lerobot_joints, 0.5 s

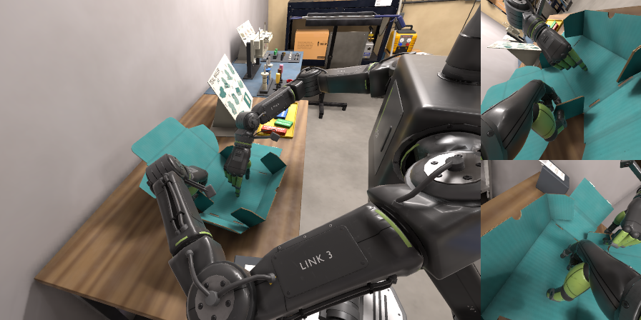R joints 71 30 -91 90 -84 48 141, 448 -15 17, 0 0 -100, 0 100 0, 50, tips 15 2 124, 16 90 126, 6 44 74, -10 40 66, -21 39 60. L joints 63 38 -66 83 92 -64 -59, 538 124 71, 19 1 -98, 0 100 1, 0, tips 16 -38 106, 19 -51 108, 6 -44 68, -10 -40 60, -21 -39 55. Torso joints 388. Base. Camera 204 490 592, 34 -70 -63, -92 -40 -5
{"right_j1.pos": 71.0, "right_j2.pos": 30.5, "right_j3.pos": -91.3, "right_j4.pos": 90.3, "right_j5.pos": -84.1, "right_j6.pos": 48.2, "right_j7.pos": 141.2, "right_grip.pos": 52, "right_thumb_x.pos": 15.4, "right_thumb_y.pos": 1.7, "right_thumb_z.pos": 124.1, "right_index_x.pos": 16.3, "right_index_y.pos": 90.1, "right_index_z.pos": 126.3, "right_middle_x.pos": 6.3, "right_middle_y.pos": 43.8, "right_middle_z.pos": 74.4, "right_ring_x.pos": -9.9, "right_ring_y.pos": 40.4, "right_ring_z.pos": 66.1, "right_little_x.pos": -21.2, "right_little_y.pos": 38.8, "right_little_z.pos": 59.8, "left_j1.pos": 62.9, "left_j2.pos": 37.7, "left_j3.pos": -65.5, "left_j4.pos": 82.8, "left_j5.pos": 91.8, "left_j6.pos": -63.6, "left_j7.pos": -58.7, "left_grip.pos": 0, "left_thumb_x.pos": 16.2, "left_thumb_y.pos": -37.6, "left_thumb_z.pos": 105.9, "left_index_x.pos": 19.3, "left_index_y.pos": -51.4, "left_index_z.pos": 108.1, "left_middle_x.pos": 6.3, "left_middle_y.pos": -44.0, "left_middle_z.pos": 68.2, "left_ring_x.pos": -9.5, "left_ring_y.pos": -39.8, "left_ring_z.pos": 60.5, "left_little_x.pos": -20.5, "left_little_y.pos": -39.3, "left_little_z.pos": 54.7, "t1.pos": 388.1, "forward.pos": 0.0, "left.pos": 0.0, "turn_left.pos": 0.0}

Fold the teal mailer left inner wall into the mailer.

{"right_j1.pos": 71.0, "right_j2.pos": 29.6, "right_j3.pos": -92.5, "right_j4.pos": 88.7, "right_j5.pos": -85.3, "right_j6.pos": 49.1, "right_j7.pos": 141.6, "right_grip.pos": 36, "right_thumb_x.pos": 15.4, "right_thumb_y.pos": 1.7, "right_thumb_z.pos": 124.0, "right_index_x.pos": 15.8, "right_index_y.pos": 78.8, "right_index_z.pos": 125.9, "right_middle_x.pos": 6.3, "right_middle_y.pos": 43.8, "right_middle_z.pos": 74.6, "right_ring_x.pos": -10.0, "right_ring_y.pos": 40.4, "right_ring_z.pos": 65.3, "right_little_x.pos": -20.9, "right_little_y.pos": 38.7, "right_little_z.pos": 59.8, "left_j1.pos": 53.1, "left_j2.pos": 48.5, "left_j3.pos": -67.1, "left_j4.pos": 106.2, "left_j5.pos": 73.7, "left_j6.pos": -47.7, "left_j7.pos": -49.3, "left_grip.pos": 0, "left_thumb_x.pos": 20.3, "left_thumb_y.pos": -58.0, "left_thumb_z.pos": 92.5, "left_index_x.pos": 24.3, "left_index_y.pos": -32.4, "left_index_z.pos": 92.1, "left_middle_x.pos": 6.3, "left_middle_y.pos": -44.6, "left_middle_z.pos": 64.0, "left_ring_x.pos": -9.6, "left_ring_y.pos": -40.3, "left_ring_z.pos": 57.7, "left_little_x.pos": -20.6, "left_little_y.pos": -39.3, "left_little_z.pos": 52.4, "t1.pos": 387.5, "forward.pos": 0.0, "left.pos": 0.0, "turn_left.pos": 0.0}
